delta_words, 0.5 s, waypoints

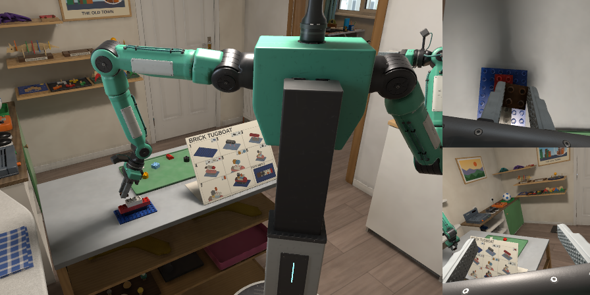R 616 304 1350, -86 7 50, 50 2 86, 110. L -412 799 1155, -43 88 -20, -43 0 90, 31. Base. Camera 1700, -1 46 89, 100 1 0

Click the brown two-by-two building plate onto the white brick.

R right 0 tipaway 0 L left 9 down 9 near 28 ccw 6 close 10 B500500500
